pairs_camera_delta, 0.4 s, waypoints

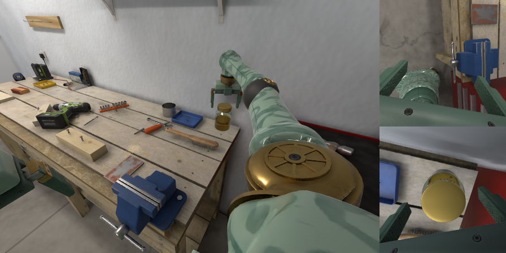R 171 -104 811, 2 77 63, 100 3 -7, 110. L -243 132 241, -5 59 80, 73 -53 44, 110. Camera 502, 0 -83 -56

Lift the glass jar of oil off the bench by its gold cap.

R: position x=+1 y=+2 z=+2 rotation rx=+0.1 ry=+0.0 rz=+0.0 grip=-80 | L: position x=-18 y=+4 z=+32 rotation rx=+11.6 ry=+6.0 rz=+8.0
